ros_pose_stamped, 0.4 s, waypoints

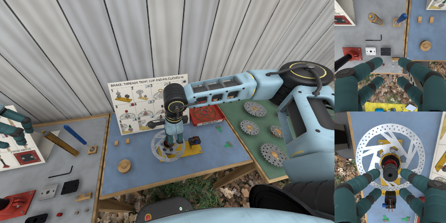R 370 -90 931, 0 0 -100, 100 1 0, 31, tips 19 -23 131, 19 24 131, -19 23 131, -19 -23 131. L 369 352 1098, 0 0 -100, 0 -100 0, 24, tips 19 20 131, 19 -20 131, -19 -20 131, -19 20 131. Base. Camera 129 -15 1384, 64 -14 -76, -21 -98 0
right_pose: {position: {x: 0.3699, y: -0.0898, z: 0.9306}, orientation: {x: -0.705, y: -0.709, z: 0.002, w: 0.000}}
right_gripper: {position: 0.0307}
right_thumb: {thumb_x: 0.0189, thumb_y: -0.0234, thumb_z: 0.1309}
right_index: {index_x: 0.0186, index_y: 0.0236, index_z: 0.1312}
right_middle: {middle_x: -0.0186, middle_y: 0.0230, middle_z: 0.1309}
right_ring: {ring_x: -0.0186, ring_y: -0.0230, ring_z: 0.1309}
left_pose: {position: {x: 0.3691, y: 0.3521, z: 1.0983}, orientation: {x: -1.000, y: 0.000, z: 0.001, w: 0.000}}
left_gripper: {position: 0.0236}
left_thumb: {thumb_x: 0.0186, thumb_y: 0.0200, thumb_z: 0.1313}
left_index: {index_x: 0.0186, index_y: -0.0197, index_z: 0.1313}
left_middle: {middle_x: -0.0186, middle_y: -0.0197, middle_z: 0.1313}
left_ring: {ring_x: -0.0186, ring_y: 0.0197, ring_z: 0.1313}
base: {forward: 0.0000, left: 0.0000, turn_left: 0.000}

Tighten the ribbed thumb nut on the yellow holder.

right_pose: {position: {x: 0.3699, y: -0.0899, z: 0.9305}, orientation: {x: -0.705, y: -0.709, z: 0.002, w: 0.000}}
right_gripper: {position: 0.0183}
right_thumb: {thumb_x: 0.0189, thumb_y: -0.0186, thumb_z: 0.1309}
right_index: {index_x: 0.0186, index_y: 0.0186, index_z: 0.1312}
right_middle: {middle_x: -0.0186, middle_y: 0.0180, middle_z: 0.1309}
right_ring: {ring_x: -0.0186, ring_y: -0.0180, ring_z: 0.1309}
left_pose: {position: {x: 0.3692, y: 0.3523, z: 1.0982}, orientation: {x: -1.000, y: 0.000, z: 0.001, w: 0.000}}
left_gripper: {position: 0.0238}
left_thumb: {thumb_x: 0.0186, thumb_y: 0.0201, thumb_z: 0.1308}
left_index: {index_x: 0.0186, index_y: -0.0201, index_z: 0.1315}
left_middle: {middle_x: -0.0186, middle_y: -0.0201, middle_z: 0.1315}
left_ring: {ring_x: -0.0186, ring_y: 0.0201, ring_z: 0.1315}
base: {forward: 0.0001, left: 0.0000, turn_left: 0.000}
